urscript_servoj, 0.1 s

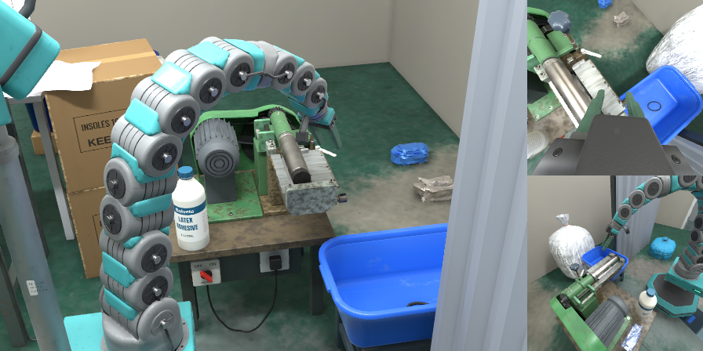R joints 52 4 5 24 -1 13 -15, 423 -481 667, 41 -36 -84, -65 -76 0, 39. Torso joints 179. Camera -925 -144 1401, 85 -11 -51, -15 -99 -4
servoj([0.9033, 0.0754, 0.0788, 0.4126, -0.0155, 0.2346, -0.2620])
rq_move(130)
set_torso([0.179])

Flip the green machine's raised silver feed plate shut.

servoj([0.9161, 0.0669, 0.0869, 0.3916, -0.0164, 0.2758, -0.2814])
rq_move(17)
set_torso([0.178])
